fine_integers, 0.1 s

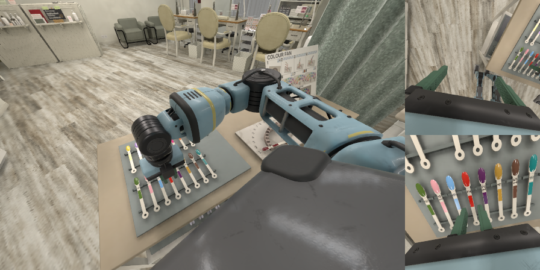R 429 -86 55, -1 -2 -100, -11 -99 2, 24. L 423 288 301, 0 0 -100, 0 -100 0, 110. Base. Head -37 47. Camera 199 -48 485, 54 -41 -73, -61 -79 0
42911,-8604,5534,31160,-1781,-108,2379,42295,28754,30062,31414,10,16,11000,0,0,0,-6519,8204

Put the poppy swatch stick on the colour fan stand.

42967,-8532,4834,31225,-1760,-52,2379,42260,28727,30055,31412,9,19,11000,-1,17,-1,-6512,8199
